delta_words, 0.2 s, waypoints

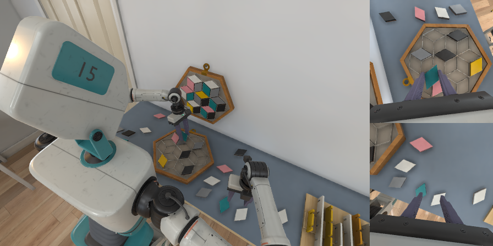R 228 757 269, 0 100 1, 96 0 -28, 58. L -1 754 626, 17 97 -17, -66 -1 -75, 43. Base. Camera 834, 0 72 69, 100 0 0

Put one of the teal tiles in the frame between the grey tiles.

R right 24 down 28 near 33 cw 8 L right 39 down 22 near 16 cw 10 close 10 B500500500
